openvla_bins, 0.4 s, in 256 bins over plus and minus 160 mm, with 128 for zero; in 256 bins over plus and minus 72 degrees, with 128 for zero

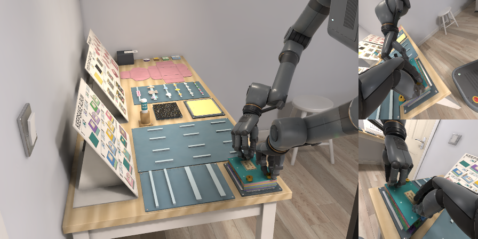R 230 116 1154, 9 99 9, -72 13 -68, 10, tips 17 34 124, 25 60 124, 6 60 125, -13 40 67. L 279 162 1061, 4 91 42, 18 41 -89, 7, tips 20 -33 122, 24 -54 123, 6 -59 124, -13 -41 59. Base. Camera 649, -3 -91 -42

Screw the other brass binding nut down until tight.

128 128 128 128 128 128 33 128 128 128 128 128 128 128 128 128 128 128 128 128 128 128 129 142 135 0 126 131 130 128 127 129 128 126 129 128 128 128 128 128 128
